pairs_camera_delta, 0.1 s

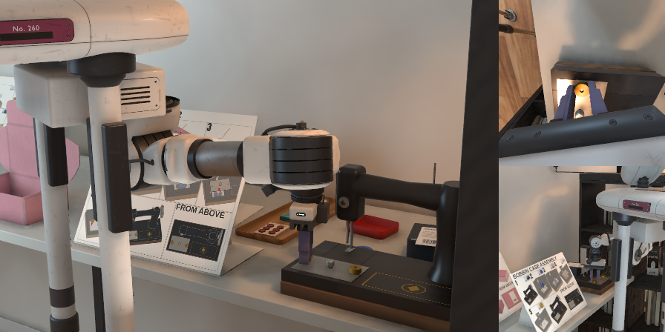R 116 184 1577, 0 97 26, 26 -25 93, 23. Base. Camera 1505, 0 -97 -26

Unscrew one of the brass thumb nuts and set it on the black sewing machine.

position x=-1 y=-3 z=-1 rotation rx=+0.0 ry=+0.1 rz=+0.0 grip=+15 | base forward=+0 left=+0 turn_left=+0.0
